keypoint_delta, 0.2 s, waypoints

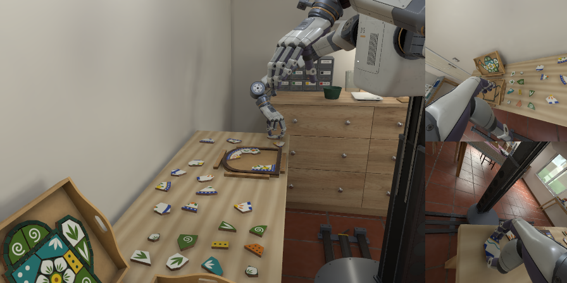R 280 516 1559, 0 100 1, 66 1 -75, 47, tips 14 17 124, 23 78 125, 6 80 125, -10 40 59, -21 40 53. L 178 135 792, 0 100 0, 91 0 42, 96, tips 15 12 123, 21 -106 124, 4 -106 125, -13 -107 122, -28 -104 102. Base. Camera 1338, -1 33 94, 100 3 0

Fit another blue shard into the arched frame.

R500490500509499489490499511t501516497i499493499m500492498r500501498l500500499 L500500500
